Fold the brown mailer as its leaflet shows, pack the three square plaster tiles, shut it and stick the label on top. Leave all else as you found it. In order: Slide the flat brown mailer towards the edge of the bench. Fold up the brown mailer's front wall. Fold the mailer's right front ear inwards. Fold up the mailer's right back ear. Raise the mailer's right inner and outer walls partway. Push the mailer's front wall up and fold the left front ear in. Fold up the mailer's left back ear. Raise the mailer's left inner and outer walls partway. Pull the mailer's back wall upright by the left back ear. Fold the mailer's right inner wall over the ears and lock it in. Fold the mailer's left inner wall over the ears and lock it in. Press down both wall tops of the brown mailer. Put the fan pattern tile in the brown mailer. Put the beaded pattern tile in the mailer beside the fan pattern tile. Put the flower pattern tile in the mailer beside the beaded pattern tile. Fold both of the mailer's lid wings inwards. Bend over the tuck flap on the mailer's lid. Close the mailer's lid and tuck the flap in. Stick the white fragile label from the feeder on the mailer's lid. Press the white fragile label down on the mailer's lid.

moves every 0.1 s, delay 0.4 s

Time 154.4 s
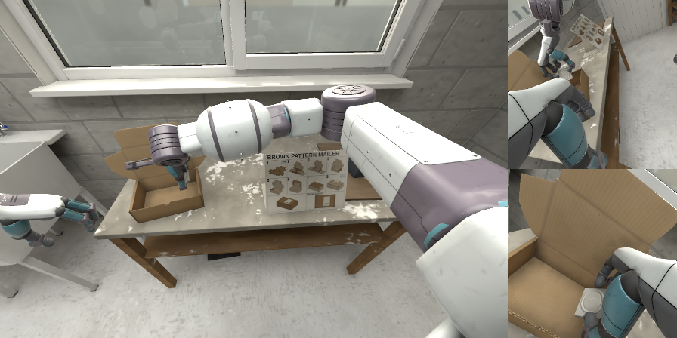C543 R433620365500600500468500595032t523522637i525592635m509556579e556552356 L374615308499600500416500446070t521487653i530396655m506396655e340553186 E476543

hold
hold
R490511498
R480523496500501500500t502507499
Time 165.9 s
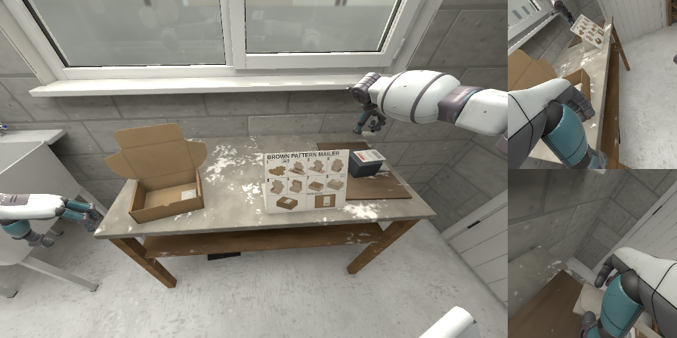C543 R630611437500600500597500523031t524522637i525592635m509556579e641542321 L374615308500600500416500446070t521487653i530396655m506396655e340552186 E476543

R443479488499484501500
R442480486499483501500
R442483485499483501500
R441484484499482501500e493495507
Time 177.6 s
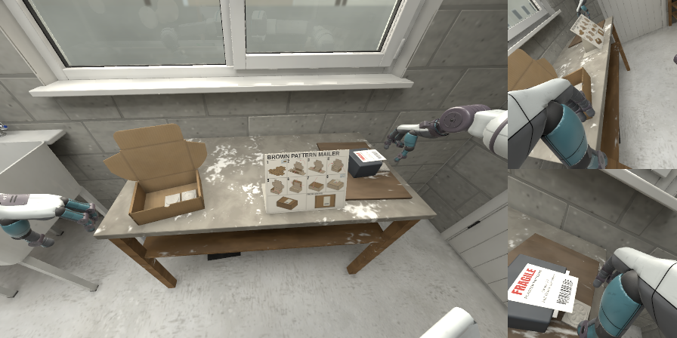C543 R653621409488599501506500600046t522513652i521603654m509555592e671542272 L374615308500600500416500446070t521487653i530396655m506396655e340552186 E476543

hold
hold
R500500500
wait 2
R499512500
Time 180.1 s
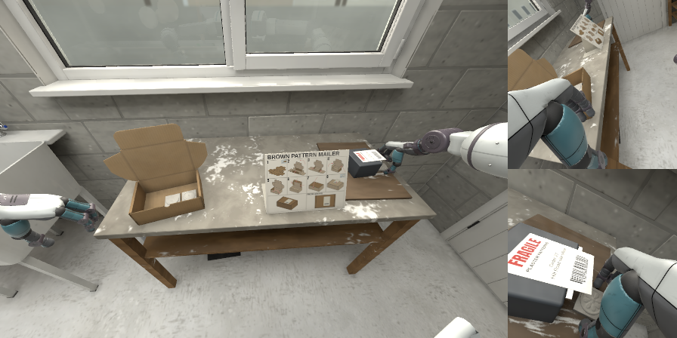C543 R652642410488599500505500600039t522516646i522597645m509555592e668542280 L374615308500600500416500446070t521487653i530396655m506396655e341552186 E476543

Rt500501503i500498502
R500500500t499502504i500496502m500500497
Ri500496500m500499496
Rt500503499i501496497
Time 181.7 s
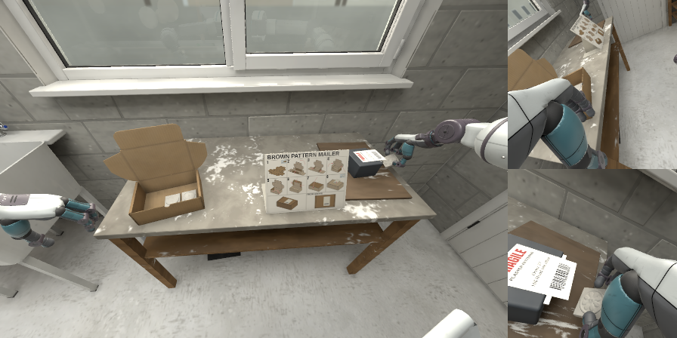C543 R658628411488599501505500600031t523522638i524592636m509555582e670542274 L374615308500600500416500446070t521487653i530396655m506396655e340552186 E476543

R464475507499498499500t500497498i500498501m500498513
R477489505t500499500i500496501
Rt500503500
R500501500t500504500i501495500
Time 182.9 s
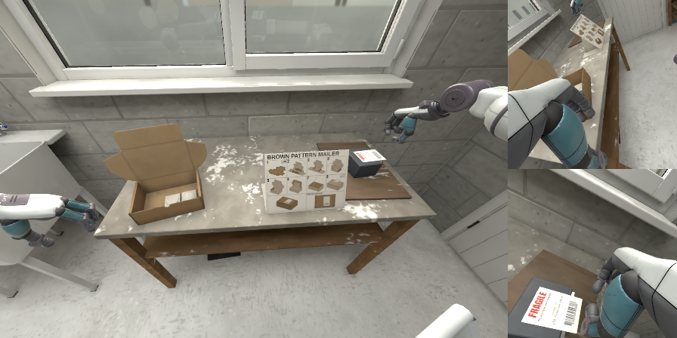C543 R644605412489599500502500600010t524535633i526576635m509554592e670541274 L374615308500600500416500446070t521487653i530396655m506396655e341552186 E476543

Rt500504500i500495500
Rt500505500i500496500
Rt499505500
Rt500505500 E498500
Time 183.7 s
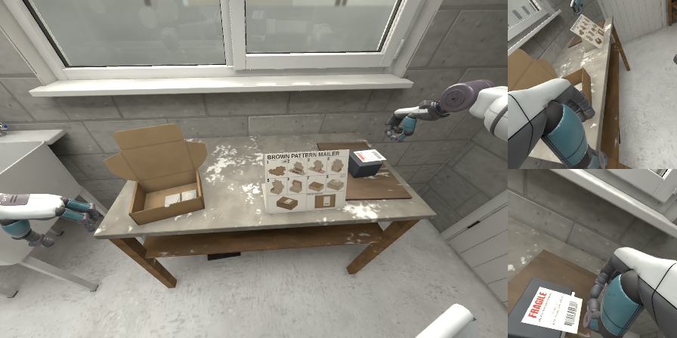C543 R644605412489599500502500600000t524545633i528565635m509554592e670541274 L374615308500600500416500446070t521487653i530396655m506396655e341552186 E476543

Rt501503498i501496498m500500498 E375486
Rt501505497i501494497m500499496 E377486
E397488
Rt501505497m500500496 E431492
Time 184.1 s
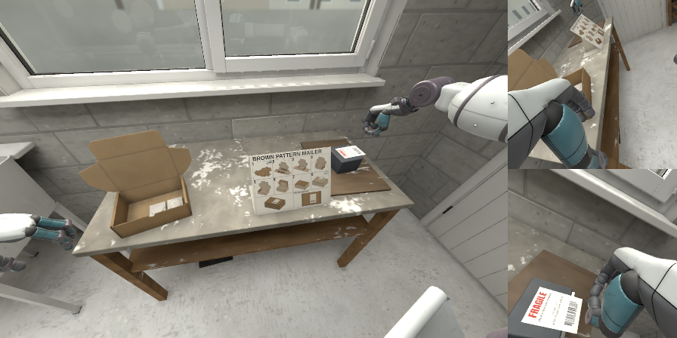C542 R606605437489599498483500598000t524549634i528566636m509554592e658542306 L361615282500600500428500430070t521487653i530396655m506396655e352553155 E465542

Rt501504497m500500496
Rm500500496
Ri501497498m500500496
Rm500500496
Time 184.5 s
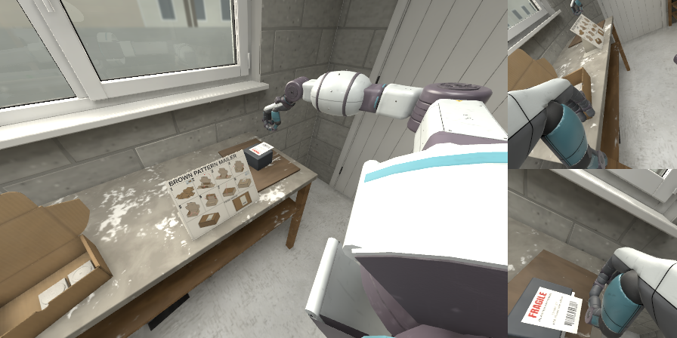C539 R496607461491599493438500579000t524549633i528564635m509553589e604543370 L353616209500600500469500405070t521487653i530396655m506396655e405554094 E437539

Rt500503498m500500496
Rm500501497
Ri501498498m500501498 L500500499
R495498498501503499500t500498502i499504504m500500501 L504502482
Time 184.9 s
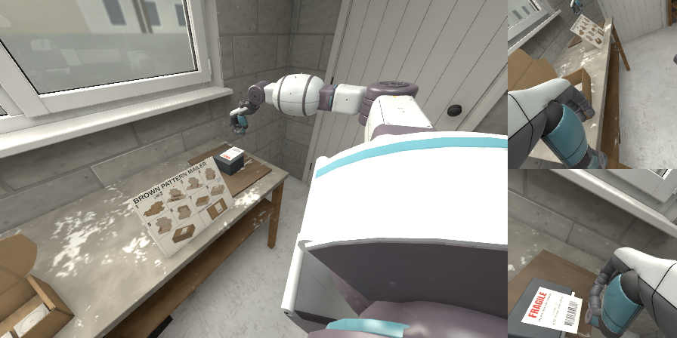C538 R477607460492599492432500573000t524549633i528564635m509553584e592543378 L355617197500600500477500403070t521487653i530396655m506396655e416554086 E432538

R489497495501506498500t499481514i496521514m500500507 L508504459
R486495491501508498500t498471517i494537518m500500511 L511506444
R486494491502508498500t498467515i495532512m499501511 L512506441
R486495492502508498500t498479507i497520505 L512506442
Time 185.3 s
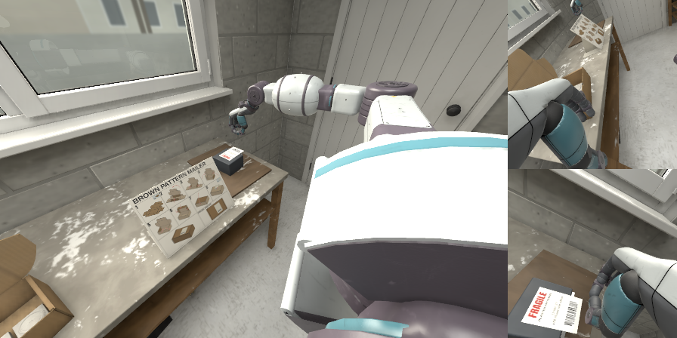C538 R477607460492599492432500574000t524549632i529564634m509554580e592543378 L355617197499600500477500403070t521487653i530396655m506396655e418554085 E432538

R484497493502508498500 L512505444
R485497494502508497500t500498500 L511506445
R485496493502508497500t500499500 L511506444
R485496492501508497500i500499499 L511506443
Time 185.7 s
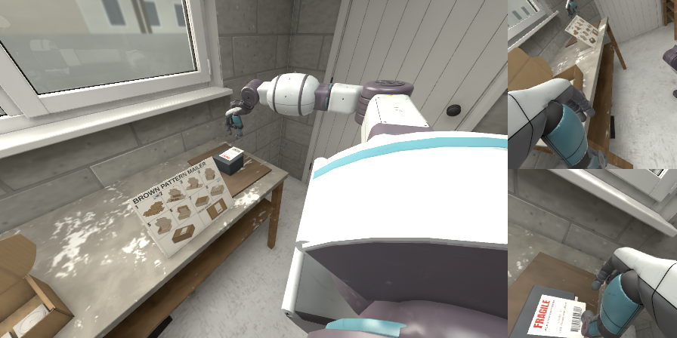C538 R471605457494600495441500581039t522518651i523600653m508554592e589543380 L360619175499600500478500403070t521487653i530396655m506396655e433550073 E432538

R485496492501508498500i500499500 L512506442
R485497493502508498500 L511506443
R486497493502508497500t499501500i499499500 L511506445e527490489
R489498495501505498500 L508504462e518496493
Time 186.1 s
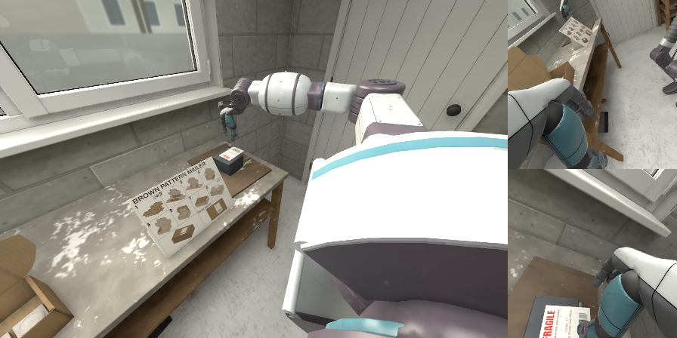C538 R466603454497600498451500587047t521512652i522605654m508555593e584543382 L365621151499600500477500403070t521487653i530396655m506396655e448544065 E432538

L503502484
R499499500500501500500
hold
hold
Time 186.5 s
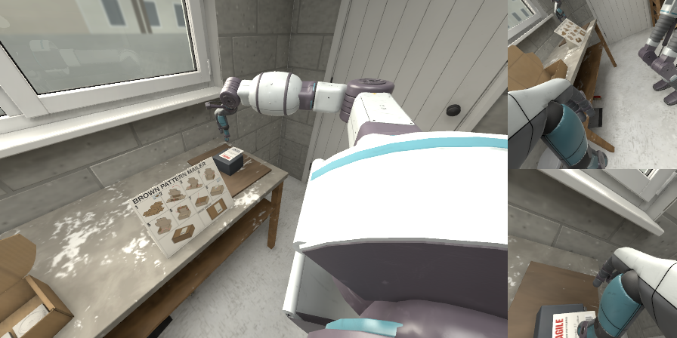C538 R460602451500600500461500592047t521512652i521603653m508555593e578543385 L370624128499600500478500403070t521487653i530396655m506396655e459539060 E432538

hold
hold
hold
R501500500
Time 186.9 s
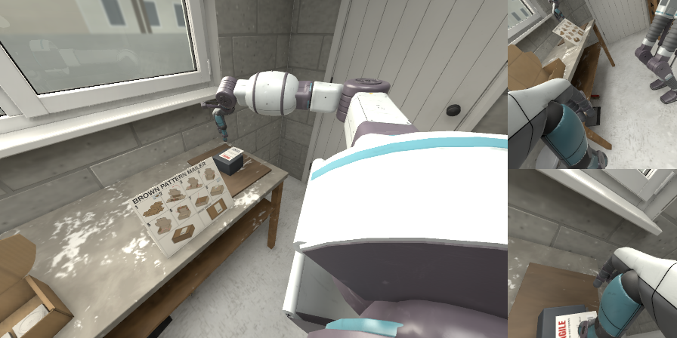C538 R459602451500600500462500593046t520513652i521603653m508555593e578543385 L370624126499600500477500403070t521487653i530396655m506396655e459539060 E432538

hold
hold
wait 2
B500498500
B499496500
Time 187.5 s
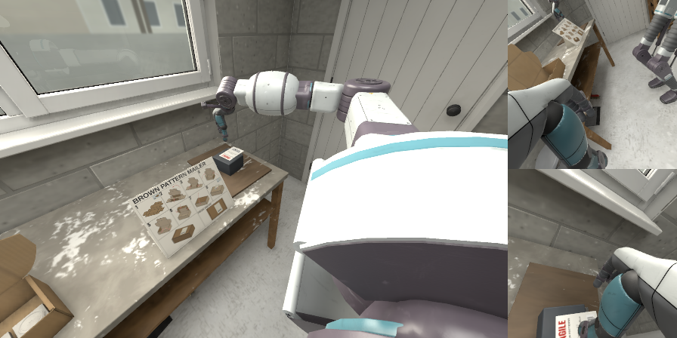C538 R459602451500600500462500593046t520513652i521603653m508555593e578543385 L370624126499600500477500403070t521487653i530396655m506396655e459539060 E432538

B498494500
B498492500
B498489500
B497487499
B497485499
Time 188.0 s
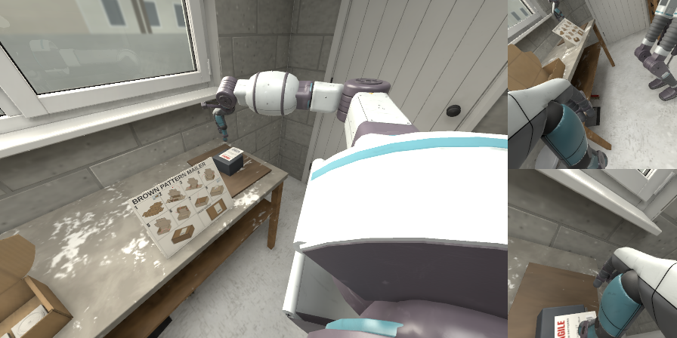C538 R459602451500600500462500593046t520513652i521603653m508555593e578543385 L370624126500600500477500403070t521487653i530396655m506396655e459539060 E432538

B496483499
B496481500
B495479500
B495477500
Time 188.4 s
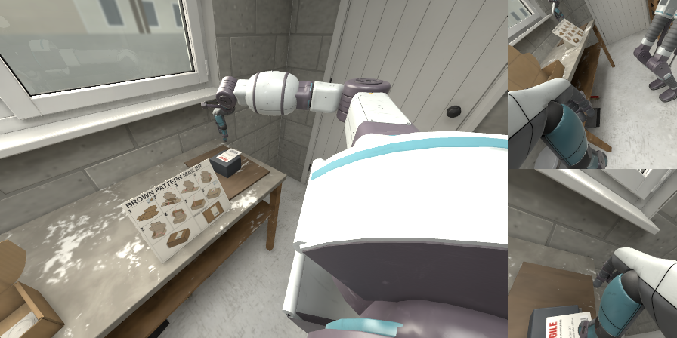C538 R459602451500600500462500593046t520513652i521603653m508555593e578543385 L370624126500600500477500403070t521487653i530396655m506396655e459539060 E432538

B495475499
B494473499
B494472499
B493470500
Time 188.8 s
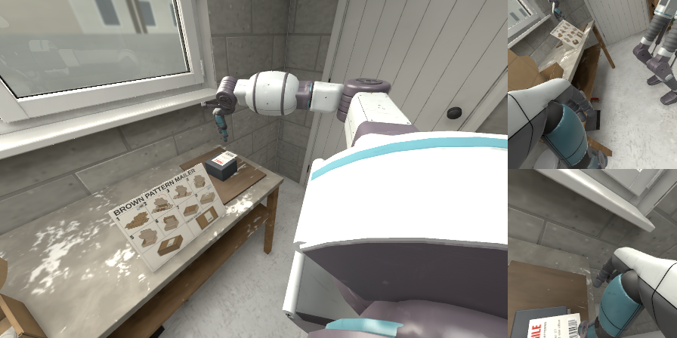C538 R459602451500600500462500593046t520513652i521603653m508555593e578543385 L370624126500600500477500403070t521487653i530396655m506396655e459539061 E432538

R500500500 B493468500
B492467499
B492465499
B492464499
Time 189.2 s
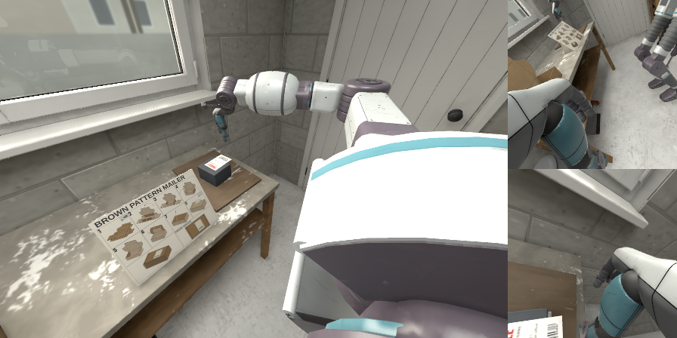C538 R459602451500600500462500593046t520513652i521603653m508555593e578543385 L370624126500600500477500403070t521487653i530396655m506396655e459539060 E432538

B492463499
B492462499
B492461499
B491460499
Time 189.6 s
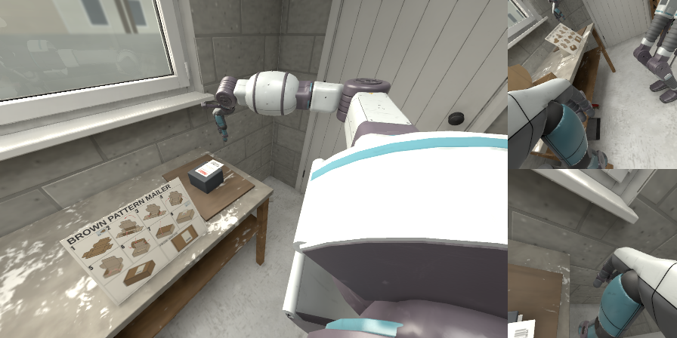C538 R459602451500600500462500593046t520513652i521603653m508555593e578543385 L370624126500600500477500403070t521487653i530396655m506396655e459539060 E432538

B491459499
B491458499
B491458499
B490458499
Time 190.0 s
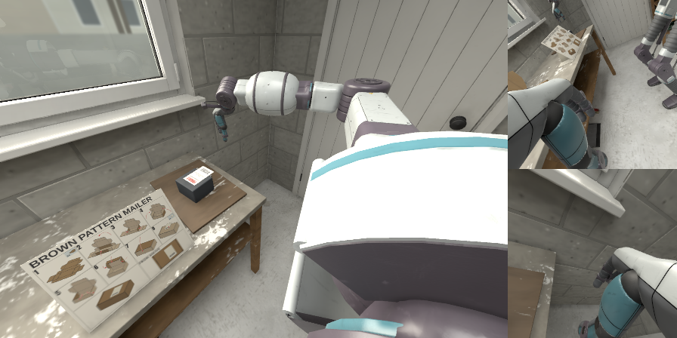C538 R459602451500600500462500593046t520513652i521603653m508555593e578543385 L370624126500600500477500403070t521487653i530396655m506396655e459539060 E432538

B490458499
B491457499
B491457499
B491457499
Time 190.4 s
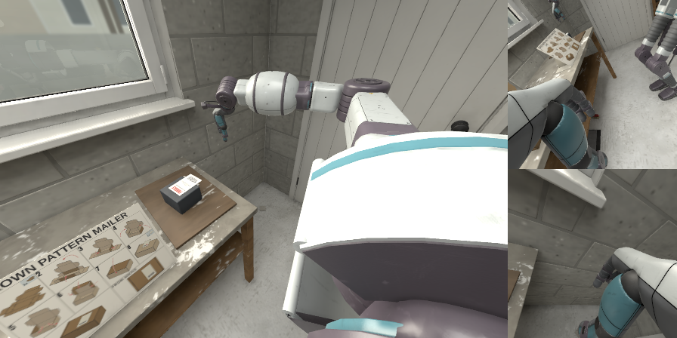C538 R459602451500600500462500593046t520513652i521603653m508555593e578543385 L370624126500600500477500403070t521487653i530396655m506396655e459539060 E432538

B490458499
B490458499
B491458499
B491459499
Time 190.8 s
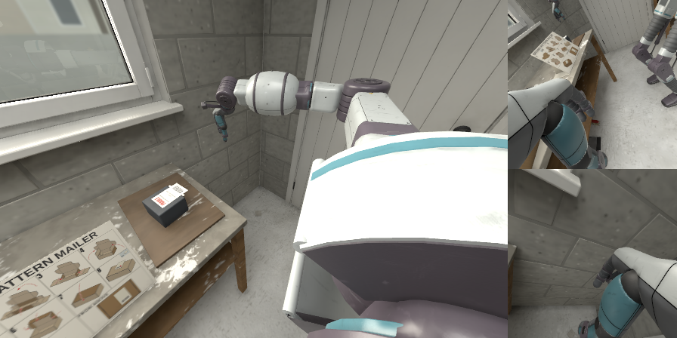C538 R459602451500600500462500593046t520513652i521603653m508555593e578543385 L370624126500600500477500403070t521487653i530396655m506396655e459539060 E432538

B491460499
B491460499
B492461499
B492462499
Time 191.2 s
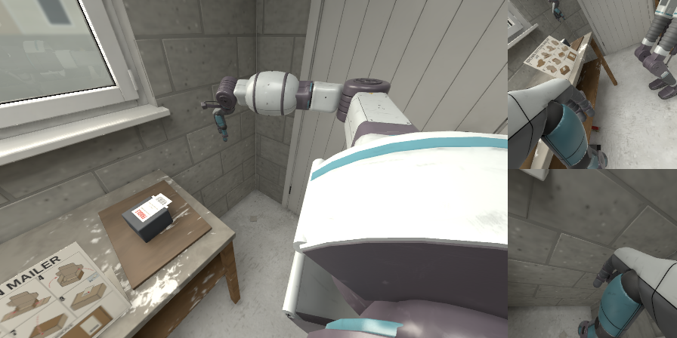C538 R459602451500600500462500593046t520513652i521603653m508555593e578543385 L370624126499600500477500403070t521487653i530396655m506396655e458539060 E432538

B492464500
B492465500
B492466499
B493467499
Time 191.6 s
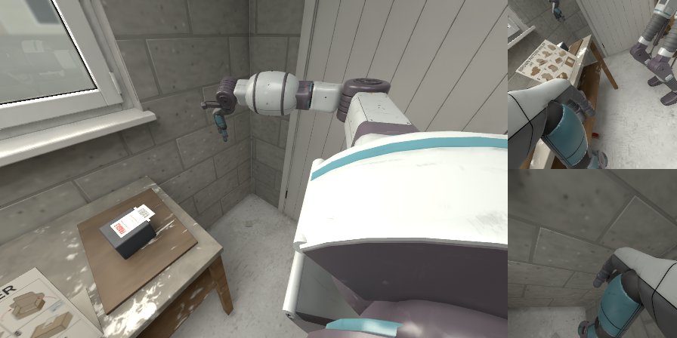C538 R459602451500600500462500593046t520513652i521603653m508555593e578543385 L370624126499600500477500403070t521487653i530396655m506396655e458539060 E432538

B493469499
B494471500
B494473499
B494474499
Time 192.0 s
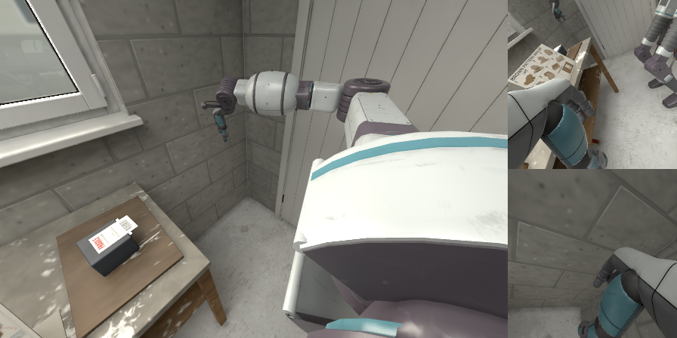C538 R459602451500600500462500593046t520513652i521603653m508555593e578543385 L370624126499600500477500403070t521487653i530396655m506396655e458539060 E432538

B494476499
B495478500
B496480500
B496482500
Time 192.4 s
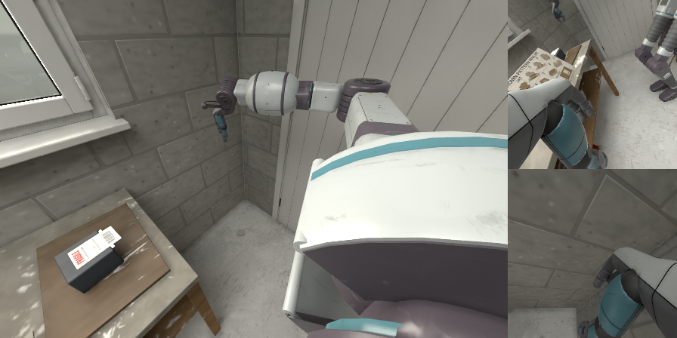C538 R459602451500600500462500593046t520513652i521603653m508555593e578543385 L370624126500600500477500403070t521487653i530396655m506396655e459539060 E432538

B497484499
B497487499
B498489500
B498491500
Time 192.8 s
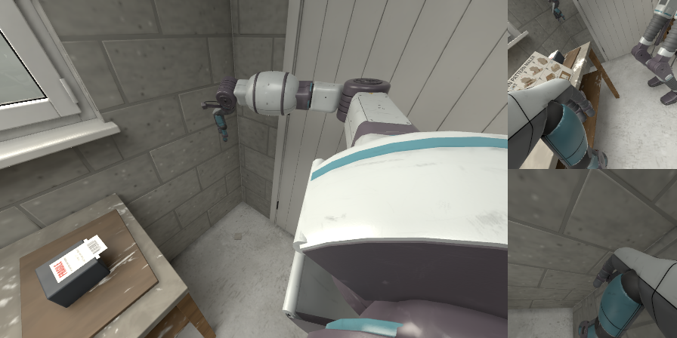C538 R459602451500600500462500593046t520513652i521603653m508555593e578543384 L370624126499600500477500403070t521487653i530396655m506396655e459539060 E432538

B498493500
B499495500
hold
hold
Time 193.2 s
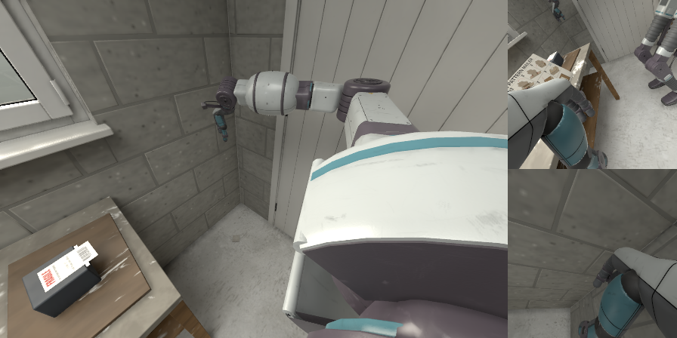C538 R459602451500600500462500593046t520513652i521603653m508555593e578543385 L370624126499600500477500403070t521487653i530396655m506396655e458539060 E432538

hold
hold
hold
hold
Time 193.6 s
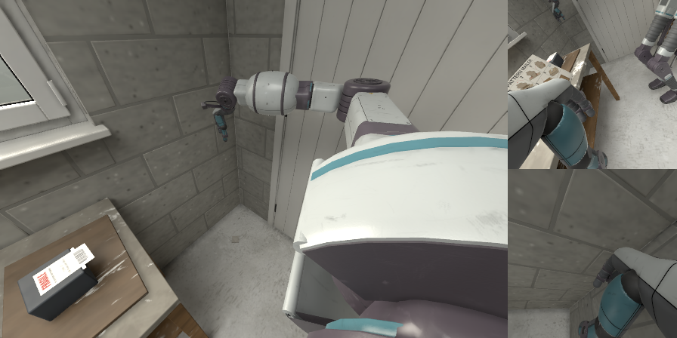C538 R459602451500600500462500593046t520513652i521603653m508555593e578543384 L370624126499600500477500403070t521487653i530396655m506396655e458539060 E432538

hold
L500500500
hold
hold
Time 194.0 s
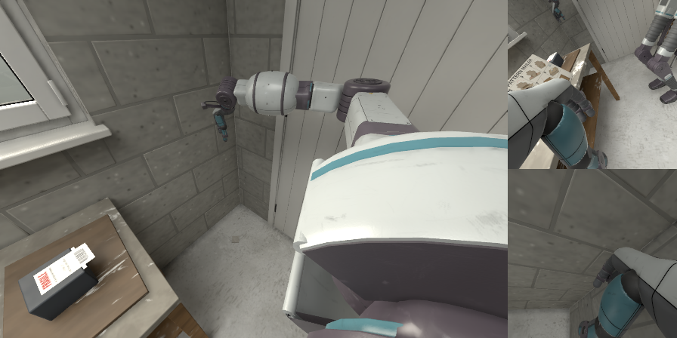C538 R459602451500600500462500593046t520513652i521603653m508555593e578543385 L370624126499600500477500403070t521487653i530396655m506396655e459539060 E432538

L509500489505506498500
L518499478510512495500
L522500471512515494500
L521500471512515494500
L521500472512515493500
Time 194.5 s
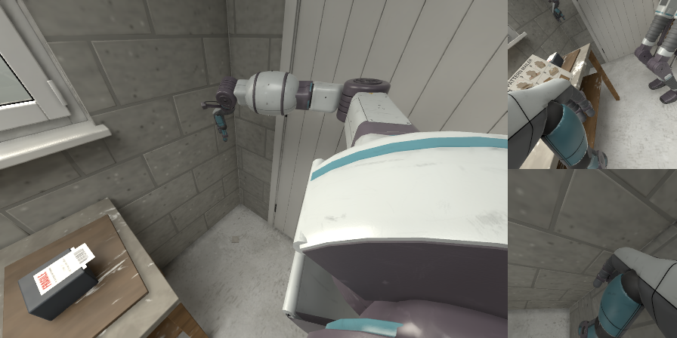C538 R459602451500600500462500593046t520513652i521603653m508555593e578543385 L372624125500600502475502403070t521487653i530396655m506396655e459539060 E432538

L521500472512515493500
L521501473512515493500
L520501474511514494500
L513501484507510496500
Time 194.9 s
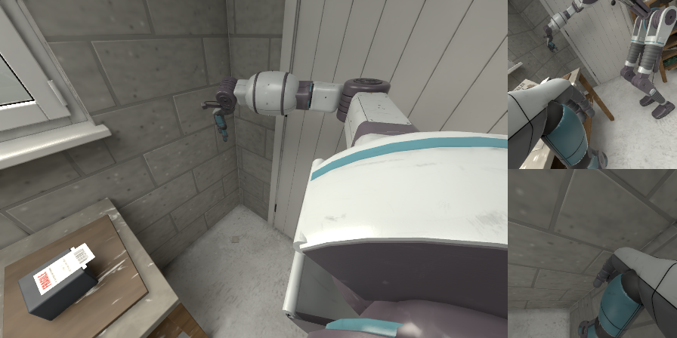C538 R459602451500600500462500593046t520513652i521603653m508555593e578543385 L381624115510598519456521413070t521487653i530396655m506396655e460539060 E432538

L505500494
hold
L500500500
hold
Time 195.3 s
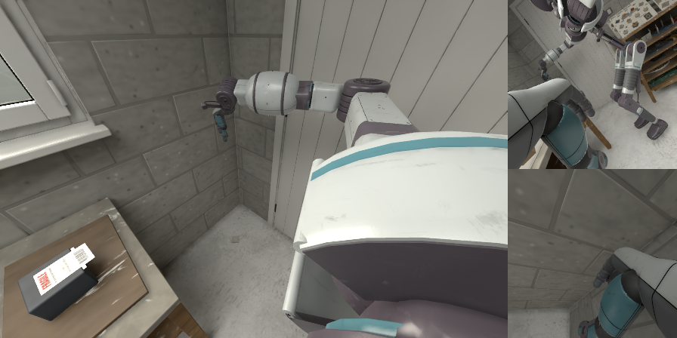C538 R459602451500600500462500593046t520513652i521603653m508555593e578543385 L389624105521593530443537427070t521487653i530396655m506396655e459540060 E432538

B505505496
B513513489
B522521481
B526526478
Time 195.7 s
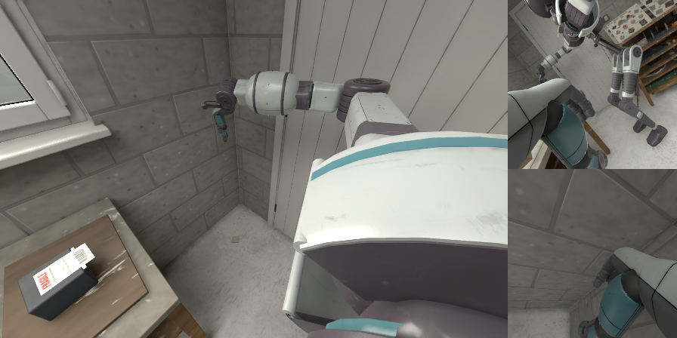C538 R459602451500600500462500593046t520513652i521603653m508555593e578543385 L390624105522593530443537427070t521487653i530396655m506396655e458540060 E432538

B526526479
B521521483
B513512489
hold
